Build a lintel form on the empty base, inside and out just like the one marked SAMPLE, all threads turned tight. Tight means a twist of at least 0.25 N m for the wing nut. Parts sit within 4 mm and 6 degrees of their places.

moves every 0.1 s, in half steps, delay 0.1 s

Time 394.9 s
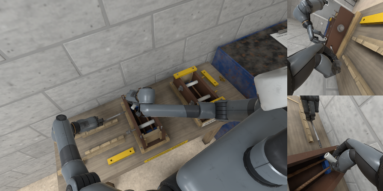C555 R468698374507597521415495552015t517528624i525560625m506560625r486542556e574662337 L413712350506586551405520478017t518472623i525439624m506440624r486457556e439643261

R500510500502506499500e497492510 L506500501
R499516498503508498500e495494506 L506498501500500497500
R499518498502510499500e493496508 L506500501
R498518501500512500500t505532488e493496508 L506500501
R498518501500516500500e489492508 L506498501502500499500
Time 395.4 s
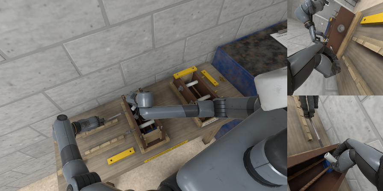C555 R467702374510597522419495559015t517528624i525560625m506560625r486542556e572661339 L414712351507585551405521478017t518472623i525439624m506440624r486457556e439644261

R498514501500520500500e485488511
R498508504500526500500e480486510 L502498499
R498506504500530500500e474492499
R498504504500530500500
R498506504500530500500
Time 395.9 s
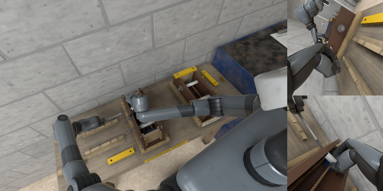C555 R467705375516597518439495579015t518528624i525560625m506560624r486542556e566658340 L415712351507585552405522478017t518472623i525439624m506440624r486457556e439644261

R498506504502532499500
R500506503502530499500 Lt503470489m500516492
R500508503500524500500
R500512503500518500500
R500516500500510500500
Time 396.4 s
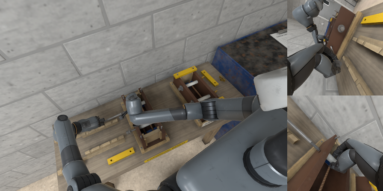C555 R467708376520597514458495591015t518528624i525560625m506560624r486542556e558657335 L415712351507585552405522478017t517472623i525439624m506440624r486457556e439644261

R500516500501504502500
R500512500
R500508500500500500500
R500504500
R500502500
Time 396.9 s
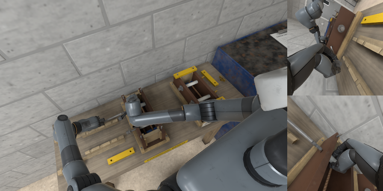C555 R466711376519597514460495591015t518528624i525560625m506560624r486542556e557657334 L415712351507585552405522478017t517472623i525439624m506440624r486457556e439644261

R502500499
hold
hold
hold
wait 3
L502498499498498501500
